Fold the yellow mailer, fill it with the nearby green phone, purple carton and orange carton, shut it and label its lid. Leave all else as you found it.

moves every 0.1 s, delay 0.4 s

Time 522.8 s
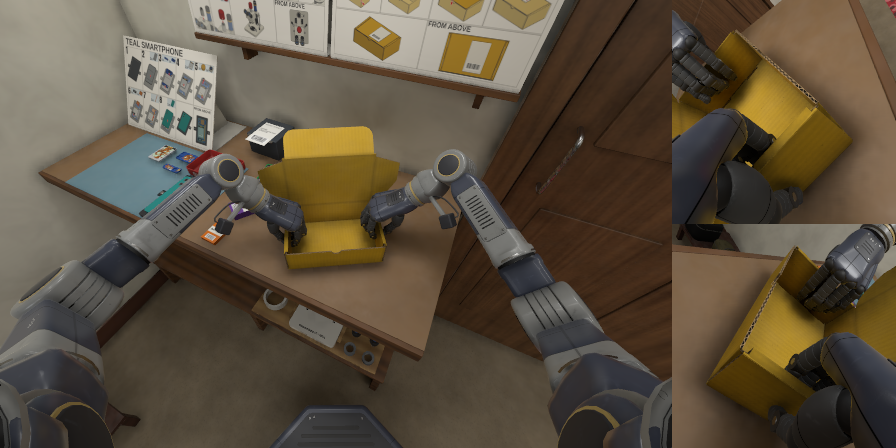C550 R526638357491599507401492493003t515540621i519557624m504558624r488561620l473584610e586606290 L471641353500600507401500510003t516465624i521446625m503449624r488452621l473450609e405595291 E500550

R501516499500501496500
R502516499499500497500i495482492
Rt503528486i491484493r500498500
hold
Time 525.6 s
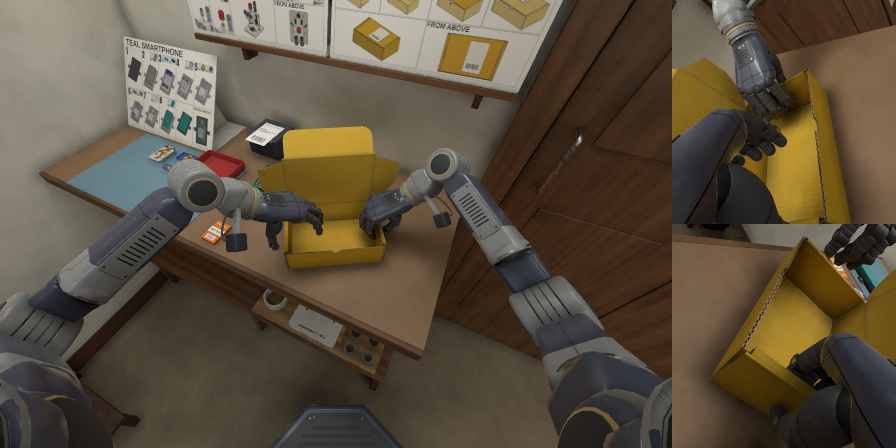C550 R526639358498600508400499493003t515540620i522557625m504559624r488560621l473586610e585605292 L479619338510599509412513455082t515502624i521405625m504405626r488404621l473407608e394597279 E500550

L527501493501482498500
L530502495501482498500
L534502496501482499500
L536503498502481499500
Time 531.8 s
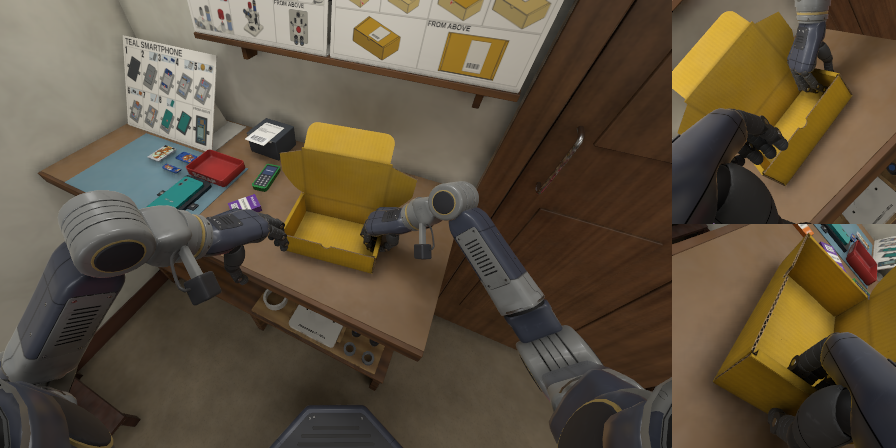C550 R525640348502600507406499535005t515538622i522557625m504558625r487560622l472589609e587617276 L467604315507599508434511426072t515497624i521409625m504409625r488409621l473408608e395607265 E500550

R501498499t500498500i501502500m500502500r500502500l500502499
R502498499t500497500i500503500m500503500r500504500l500503499
R501498499t500496500i500504500m500504500r500505500l500504499
Rt500488501i500513500m500511500r500511500l500511496
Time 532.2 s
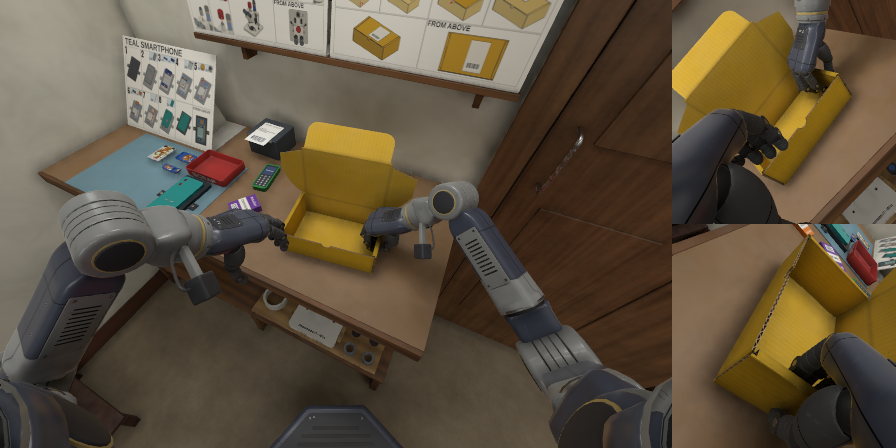C550 R525640348502600507406499534005t514537622i521557625m504559625r487560622l472589609e587617276 L467604315507599508434511426072t515497624i521409625m504409625r488409621l473408608e395607265 E500550

R501499498l500508497
R501498498t501491502l500504498
Ri499503500m500503500l501498501
R501498499l501496502
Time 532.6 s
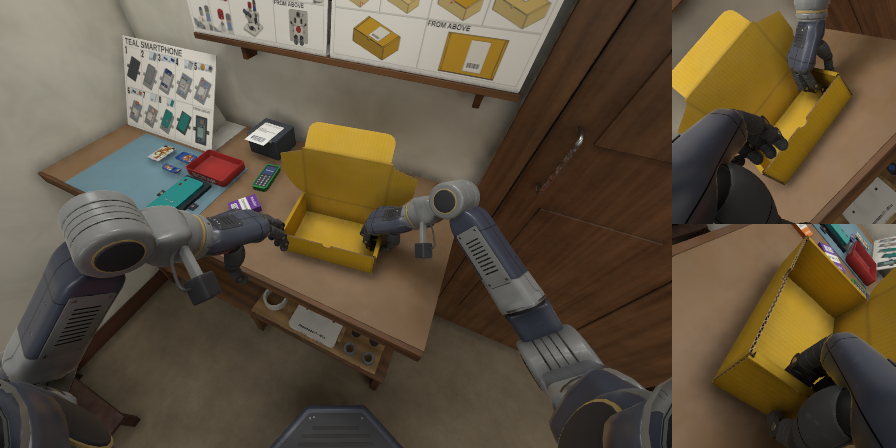C550 R525639348502600507406499535014t514533623i522561625m504563625r487565622l472591609e587616276 L467604315507599508434511426072t515497624i521409625m504409625r488409621l473408608e395607265 E500550

Rt500499500l500497501
Rl500496502
Rl500495501
Rl500497501 L501499499
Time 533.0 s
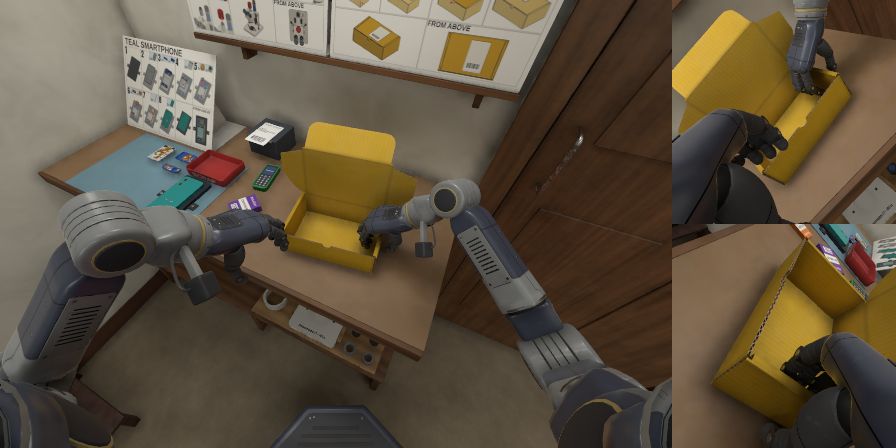C550 R525639348502600507406499535035t515522625i521572625m504572625r487573622l472595607e588616276 L467604315507599508434511426072t515497624i521409625m504409625r488409621l473408608e395607265 E500550

R501499499l499497500 L500500500500501500500
R501484499l500495500 L493503514501505502500
R501465498l500492500 L485507532502510503500
R503459492l501491499e509482517 L481508541503513503500
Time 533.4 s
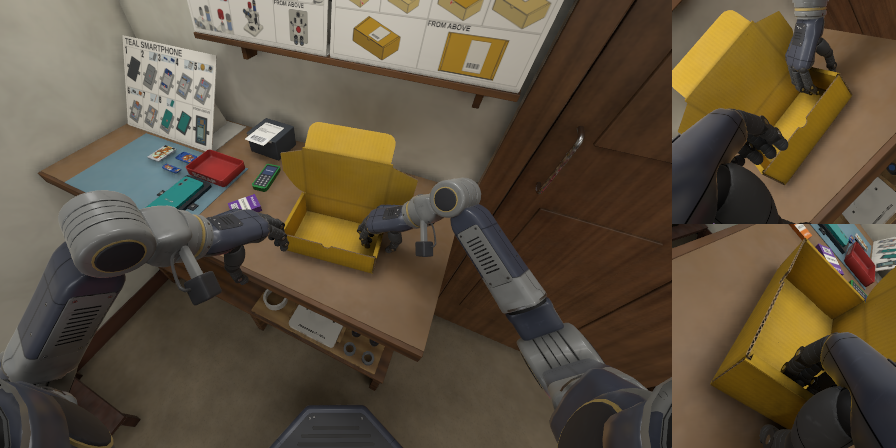C550 R525638348502600507406499535036t515522624i521572625m504572625r487573622l473588610e588616276 L467604315507599508434511426072t515497624i521409625m504409625r488409621l473408608e395607265 E500550

R507462485l499496498 L479508543503514503500
R516468481l499501499 L479508542503513504500e496487514
R524475480499500501500t500497500i500503500m500503500r500503500l499503499 L480508542503513504500e497485517
R534481488498500502500t500489500i500511500m500511500r500511500l500510499 L480508542504514503500e500485520
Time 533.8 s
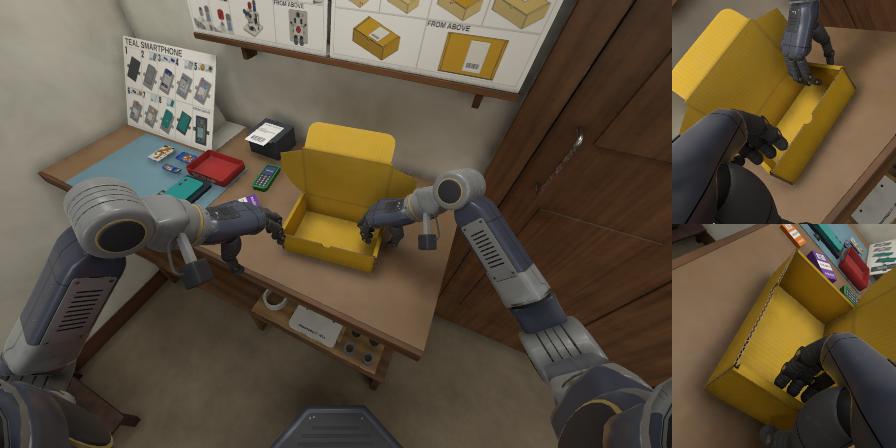C550 R525628347502600507406499534036t515522624i521572625m504572625r487573622l473578611e590611281 L462606325505600508426510433072t515497624i521409625m504409625r488409621l473408608e394606266 E500550

R541484499498500502500t500488500i500511500m500511500r500512500l501507500 L480508542504514503500
R545485505498500503500l501505500 L480509542503513504500
R545485506498500503500l500503500 L480509542503513504500
R545485505498500503500i500501500 L479508542504513504500
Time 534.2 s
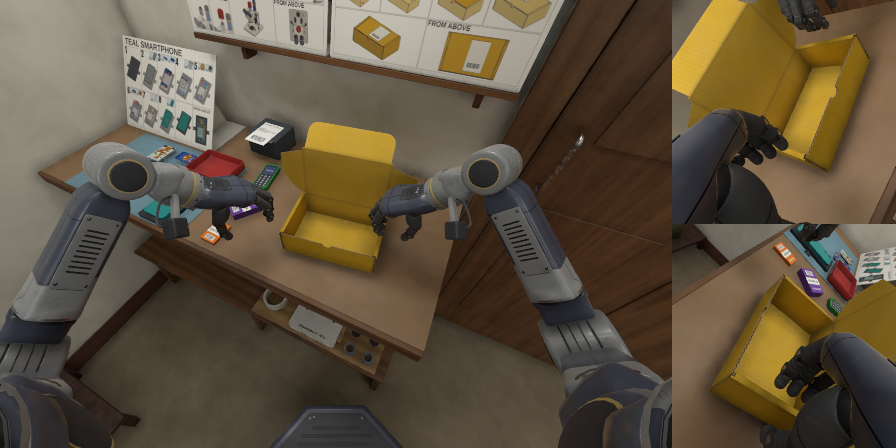C550 R533615340501600507406498535039t515520624i521574626m504574625r487574622l472578609e596609278 L452610345502599511413508451072t515497624i521409625m504409625r488409621l473408608e393599273 E500550

R544486504498500502500 L479508541504513504500
R530491503498501501500e510487502 L480508539503512504500
R512496501 L481508537503512504500
R502499499500500500500 L486505528503509503500
